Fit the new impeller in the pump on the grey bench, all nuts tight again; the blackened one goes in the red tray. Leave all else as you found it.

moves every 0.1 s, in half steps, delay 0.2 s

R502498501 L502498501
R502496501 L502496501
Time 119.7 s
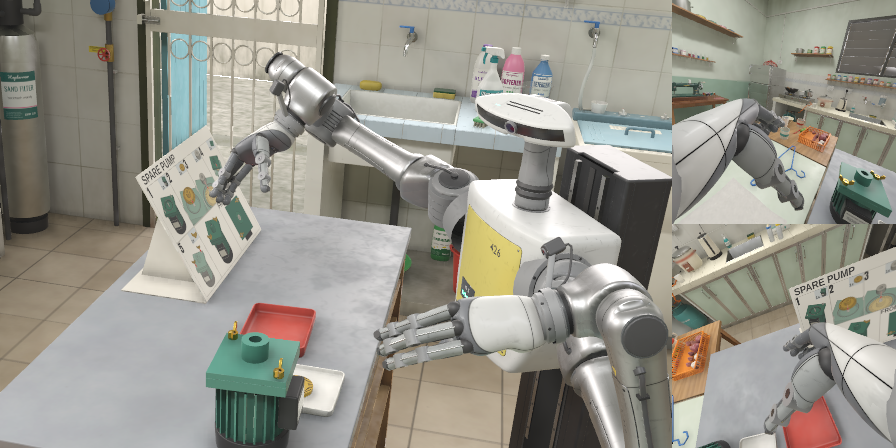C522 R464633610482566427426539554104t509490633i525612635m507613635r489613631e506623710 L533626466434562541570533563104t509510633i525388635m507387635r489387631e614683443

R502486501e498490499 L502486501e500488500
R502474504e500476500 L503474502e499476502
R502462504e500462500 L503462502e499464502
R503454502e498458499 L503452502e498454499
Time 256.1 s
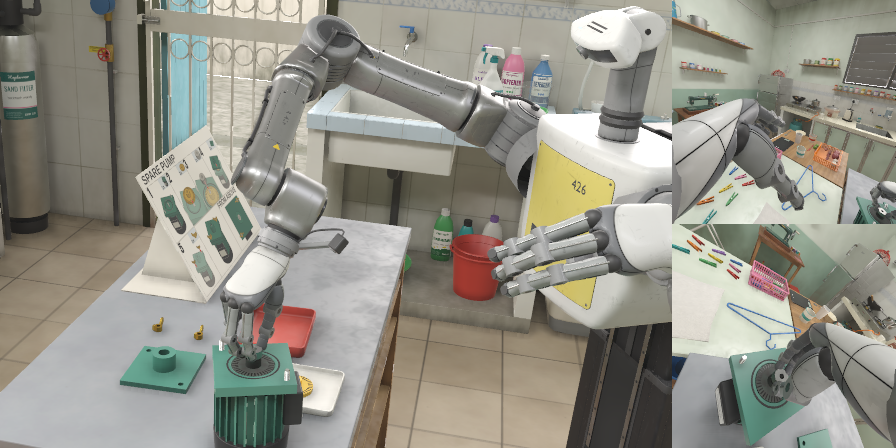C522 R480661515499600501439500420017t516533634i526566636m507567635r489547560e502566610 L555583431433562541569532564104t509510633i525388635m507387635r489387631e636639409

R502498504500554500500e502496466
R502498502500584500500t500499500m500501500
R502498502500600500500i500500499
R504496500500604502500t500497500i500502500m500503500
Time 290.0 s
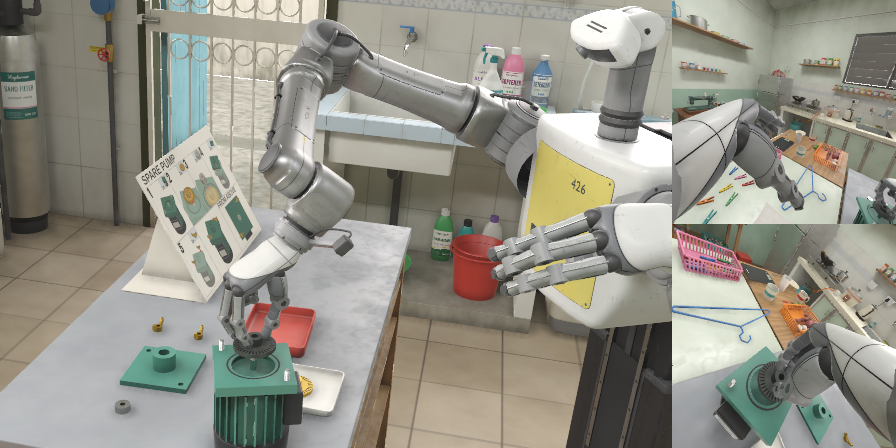C522 R480655515500600500410500457016t516532634i526564635m507565636r489544562e502566606 L555583431433562541569533564104t509510633i525388635m507387635r489387631e636639409

Rt501517495r500502499
R504498518498502504500t501517495
R508498546496504508500t501517495
R510502574492506516500t501517495
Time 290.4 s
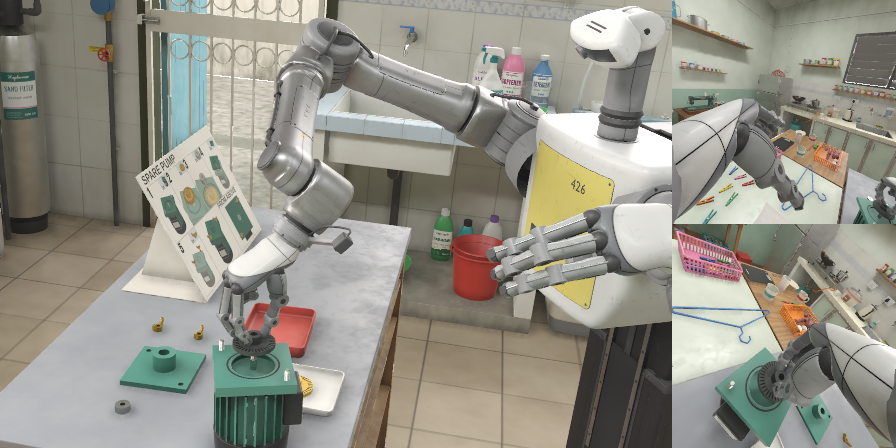C522 R479655516499600500410499457016t516532634i526564635m507565636r489547560e502566606 L555583431433562541569532564104t509510633i525388635m507387635r489387631e636639409

R512512596488508524500t501517495
R514522606486510528500t501517495
R516530606484512528500t501517495
R514534602486514522500t501517495e498538568
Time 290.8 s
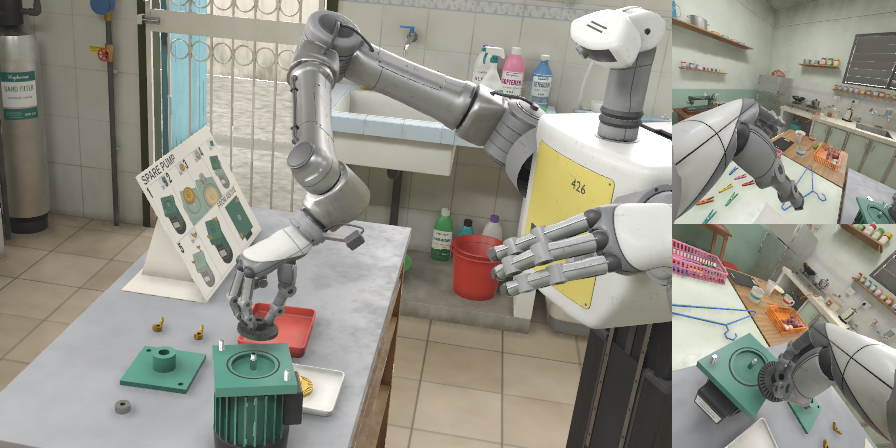C522 R481657534484598492409482463016t516532634i526564635m507564636r489547560e502566621 L555583432433562541569533564104t509510633i525388635m507387635r489387631e636639409

R512536600490516514500t501517495e502534564
R510538602494516506500t501517495e508532566
R510538602496516500500t501517495e514530570
R508538602498514496500t501517495e520524572
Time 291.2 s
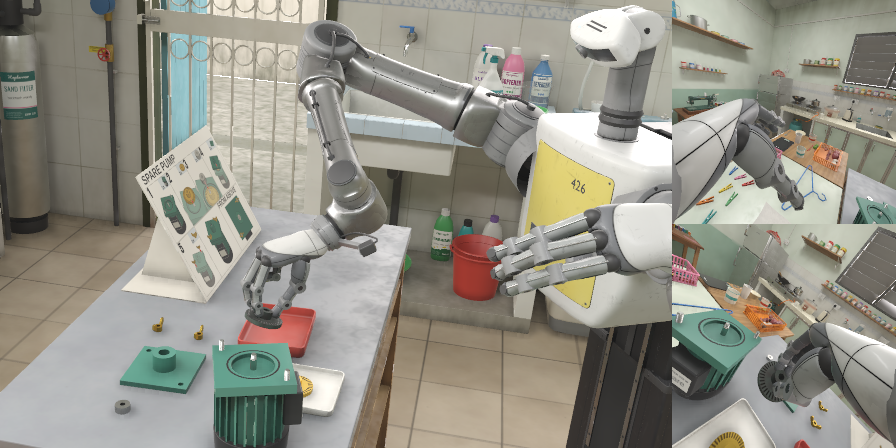C522 R482665554472595486408469475016t516532634i526564635m507564636r489547560e503573636 L555583431433562541569532564104t509510633i525388635m507387635r489387631e636640409

R508538600500514494500t500517495e524522572
R506536600504514486500t500517495e530508570
R506536598508514476500t500517495e534490562
R504534596510514472500t500517495
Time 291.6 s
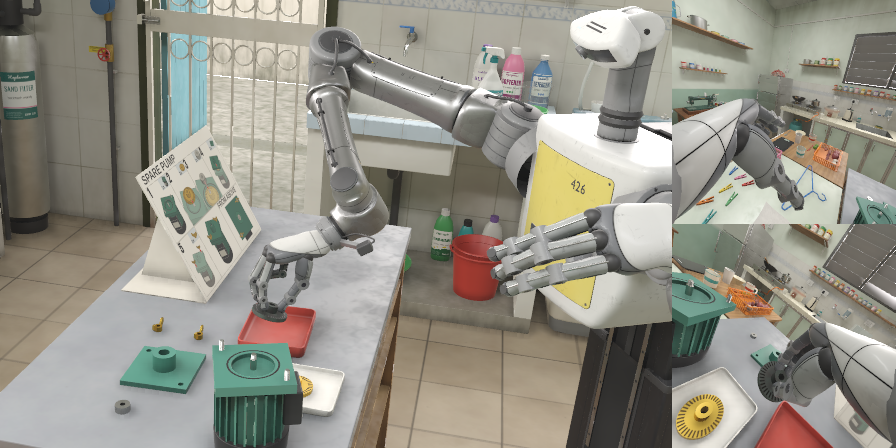C522 R484673575476596488405474484016t516532634i526564635m507564636r489547560e508577652 L555583432433562541569532564104t509510633i525388635m507387635r489387631e636640409

R504532594512512470500t500517495
R504528586512510474500t500517495
R504524572510508480500t500517495
R504516548506504488500t500517495
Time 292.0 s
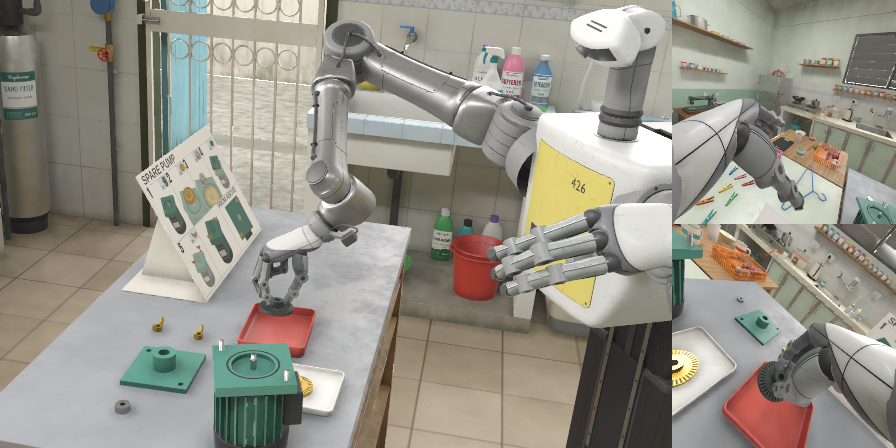C522 R485681595495600497401494492016t516532634i526564635m507564636r489547560e516574664 L555583432433562541569532564104t509510633i525388635m507387635r489387631e636640410

R502504522t500517495
Rt500517495
Rt500517495
Rt500517495
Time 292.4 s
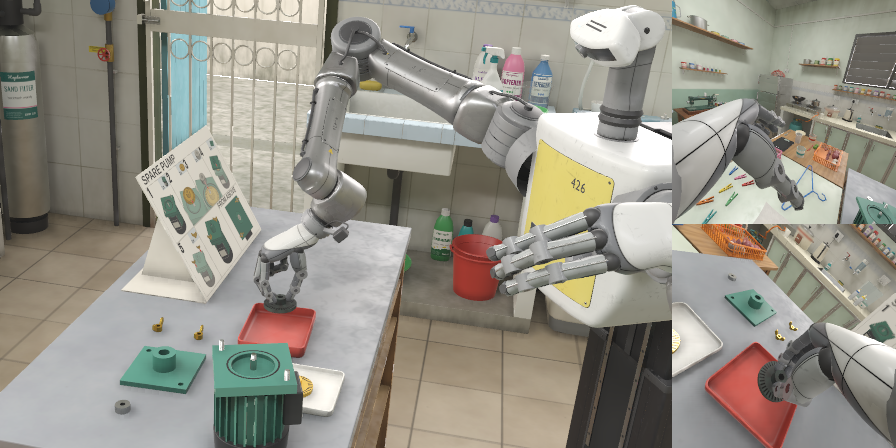C522 R485683601500600500400500493016t516532634i526564635m507564636r489547560e518574667 L555583432433562540569532564104t509510633i525388635m507387635r489387631e636640410

Rt500517495
R502502502t500517495
R500518502t500517495
R500536502t500517495
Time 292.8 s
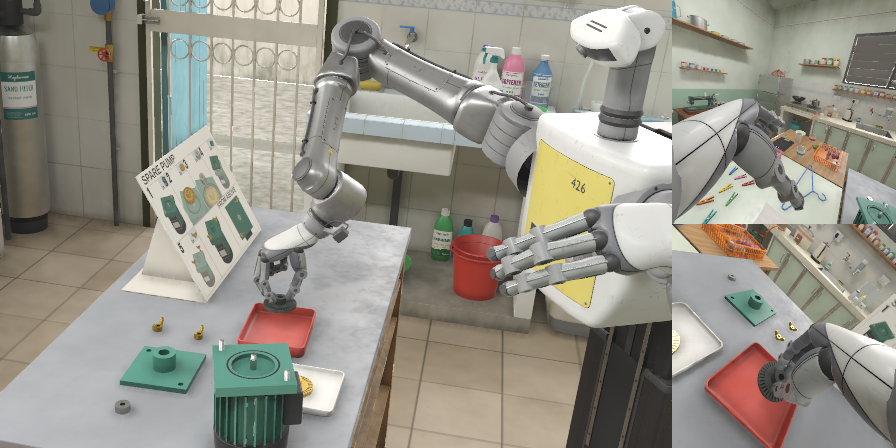C522 R485684601500600500400500493016t516532634i526564635m507564636r489547560e518574667 L555583432433562541569532564104t509510633i525388635m507387635r489387631e636640409

R500546500t500517495e476530478
R500548500t500517495
R500540502t500517495
R502532502t500517495
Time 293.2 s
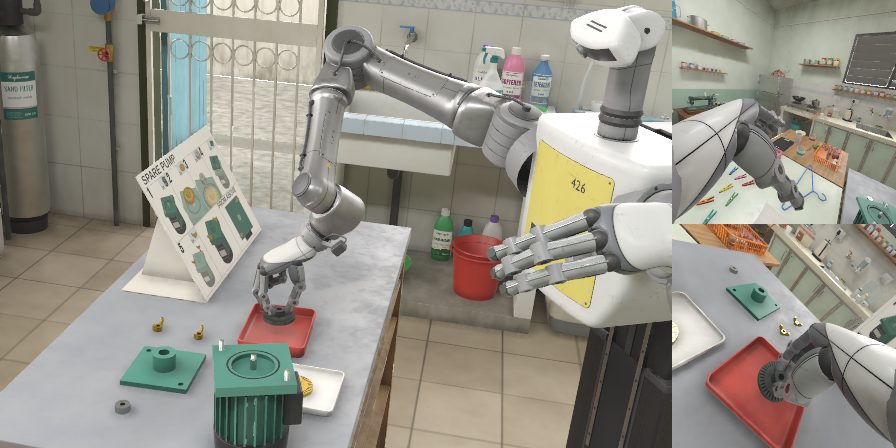C522 R485693601500600500400500493016t516532634i526564635m507564636r489547560e514580664 L555583432433562540569532564104t509510633i525388635m507387635r489387631e636640409

R504522502t500517495
R502516502t500517495
R502508502t500517495
Rt500517494
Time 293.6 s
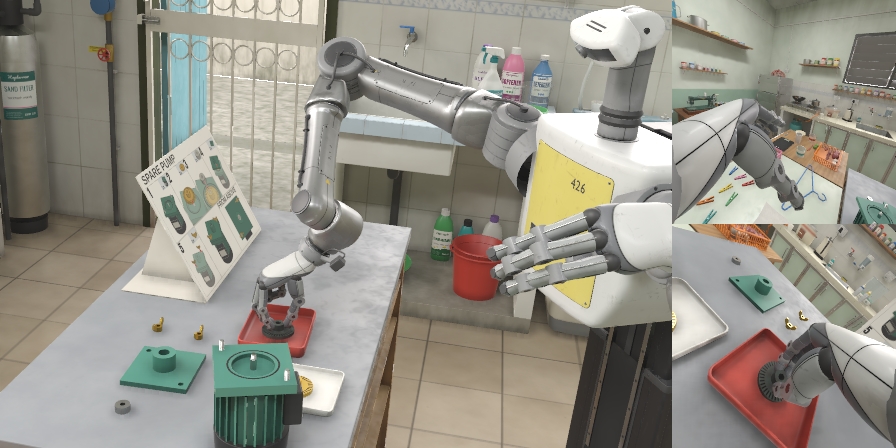C522 R485699601500600500400500493016t516532634i526564635m507564636r489547560e512584662 L555583432433562540569533564104t509510633i525388635m507387635r489387631e636640409

Rt500517495
Rt500517495
Rt500517495
Rt500517495e508522516
Rt500517495e520544538
Rt499517495e526552546
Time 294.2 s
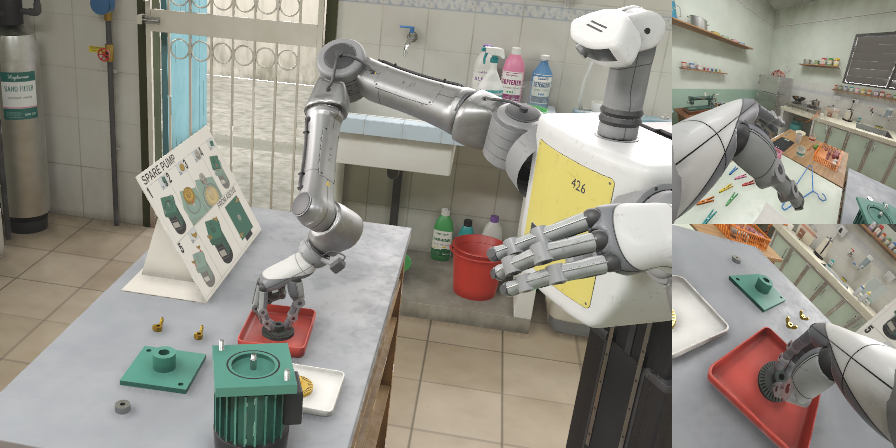C522 R485699601500600500400500493016t516532634i526564635m507564635r489547560e513586664 L555583431433562541569532564104t509510633i525388635m507387635r489387631e636640409

Rt499517495e528556544
Rt499517495e528556540
Rt499517495e528558538
Rt499517495e530558534 Le500500498
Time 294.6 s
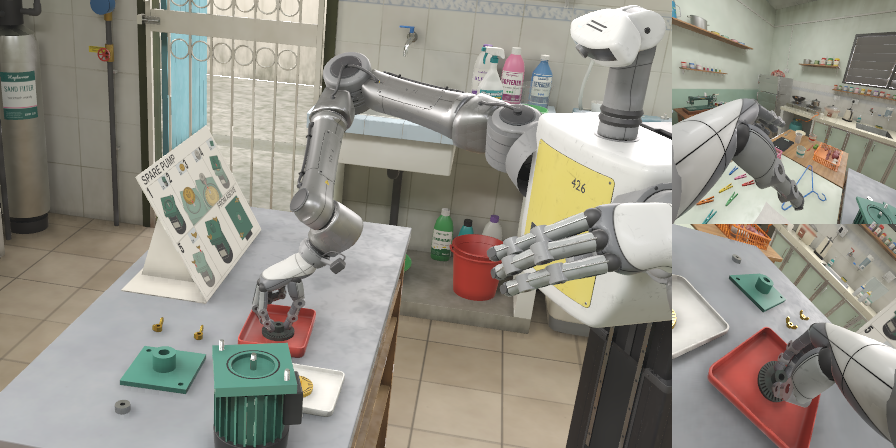C522 R485699601500600501400500493016t516532634i526564635m507564635r489547560e519597673 L555583432433562541569532564104t509510633i525388635m507387635r489387631e636640410

Rt499517495e530556530
Rt499517495e530558526
Rt499517495e530560522
Rt499517495e532564520
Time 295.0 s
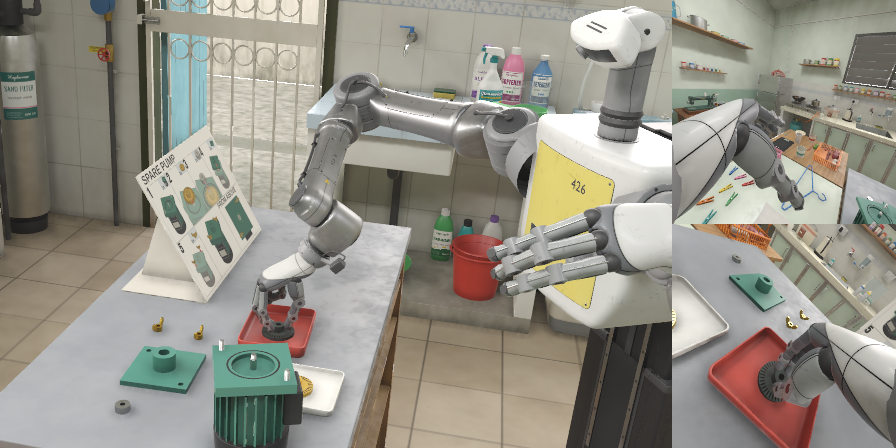C522 R485699601500600501400500493016t516532634i526564635m507564635r489547560e525608680 L555583432433562541569532564104t509510633i525388635m507387635r489387631e636640409

R500500500t499517495e532564518
Rt499517495e532564514
Rt499517495e534570510
Rt499511497i499495498m500495498e532562508
